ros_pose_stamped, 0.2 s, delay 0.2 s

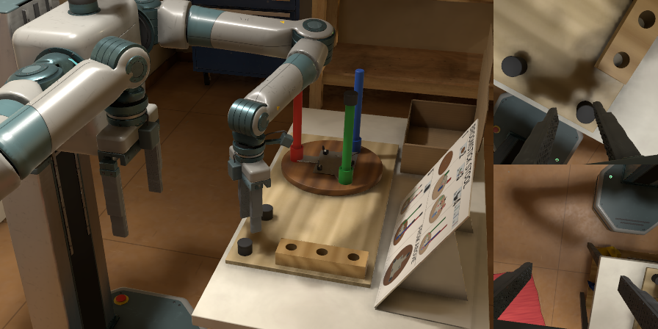R 331 -390 329, 0 0 -100, 2 100 0, 128. L 428 -45 87, 0 0 -100, 61 -79 0, 52. Base. Camera 776 -1236 944, -25 83 -50, 96 27 -2
right_pose: {position: {x: 0.3309, y: -0.3904, z: 0.3293}, orientation: {x: 0.012, y: 1.000, z: 0.002, w: 0.001}}
right_gripper: {position: 0.1280}
left_pose: {position: {x: 0.4279, y: -0.0453, z: 0.0869}, orientation: {x: -0.946, y: -0.324, z: 0.000, w: 0.002}}
left_gripper: {position: 0.0524}
base: {forward: 0.0000, left: 0.0000, turn_left: 0.000}

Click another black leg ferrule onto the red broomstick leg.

right_pose: {position: {x: 0.3311, y: -0.3901, z: 0.3295}, orientation: {x: 0.012, y: 1.000, z: 0.002, w: 0.001}}
left_pose: {position: {x: 0.4209, y: -0.0719, z: 0.0686}, orientation: {x: -0.946, y: -0.325, z: 0.000, w: -0.002}}
